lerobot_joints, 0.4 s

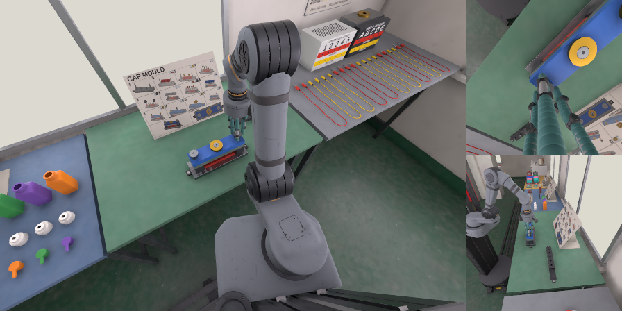R joints -14 7 17 118 -15 54 154, 514 74 131, -1 -2 -100, -34 94 -1, 33. Torso joints 723. Base. Head -8 57. Camera 10 159 744, 54 -7 -84, -13 -99 0
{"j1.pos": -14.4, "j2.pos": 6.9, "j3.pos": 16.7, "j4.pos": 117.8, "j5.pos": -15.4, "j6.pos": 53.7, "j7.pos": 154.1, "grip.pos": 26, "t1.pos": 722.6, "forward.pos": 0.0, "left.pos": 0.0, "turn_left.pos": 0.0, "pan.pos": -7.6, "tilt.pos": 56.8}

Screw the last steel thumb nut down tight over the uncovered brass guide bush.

{"j1.pos": -12.1, "j2.pos": 3.4, "j3.pos": 16.4, "j4.pos": 118.3, "j5.pos": -15.4, "j6.pos": 53.2, "j7.pos": 138.7, "grip.pos": 38, "t1.pos": 722.6, "forward.pos": 0.0, "left.pos": 0.0, "turn_left.pos": 0.0, "pan.pos": -7.7, "tilt.pos": 56.8}
